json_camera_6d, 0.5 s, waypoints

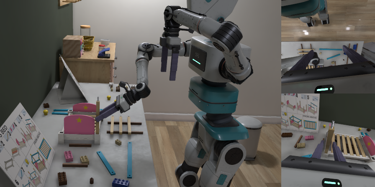R -209 117 1515, -85 51 13, -6 -34 94, 38. L 120 -90 1350, -6 94 33, 20 33 -92, 128. Base. Camera 772, 6 -94 -33
{"right": {"position": [-0.209, 0.117, 1.515], "rotation": [-0.527, -0.789, -0.317, -0.059, -0.338, 0.939], "gripper": 0.038}, "left": {"position": [0.120, -0.090, 1.350], "rotation": [0.978, -0.013, 0.208, 0.201, 0.334, -0.921], "gripper": 0.128}, "base": [0.000, 0.000, 0.000]}

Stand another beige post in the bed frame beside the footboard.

{"right": {"position": [-0.173, 0.098, 1.514], "rotation": [-0.531, -0.787, -0.316, -0.060, -0.337, 0.940], "gripper": 0.035}, "left": {"position": [0.120, -0.089, 1.350], "rotation": [0.978, -0.013, 0.208, 0.201, 0.334, -0.921], "gripper": 0.128}, "base": [0.000, 0.000, 0.000]}
